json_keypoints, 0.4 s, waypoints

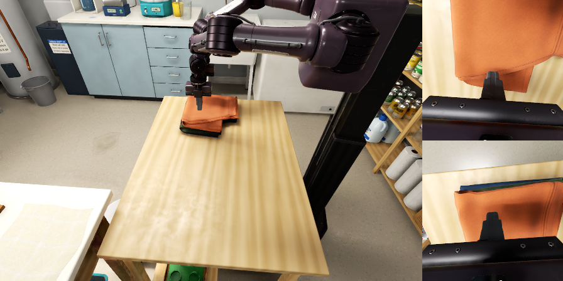R 556 -174 916, -1 0 -100, -98 -18 1, 0. L 523 7 915, -1 0 -100, -98 -18 1, 0. Base. Camera 258 837 1505, 18 -71 -68, -97 -25 1
{"right": {"points": [557.1, -173.3, 1035.6, 566.1, -171.7, 915.5, 546.4, -175.3, 915.7]}, "left": {"points": [524.0, 7.6, 1034.8, 513.3, 5.4, 914.9, 532.9, 9.1, 914.8]}, "base": [0.0, 0.0, 0.000]}

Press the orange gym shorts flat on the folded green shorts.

{"right": {"points": [586.5, -162.9, 1021.1, 596.8, -161.5, 901.1, 576.8, -165.2, 901.1]}, "left": {"points": [554.8, 21.9, 1020.7, 544.0, 20.7, 900.8, 563.8, 24.4, 900.6]}}
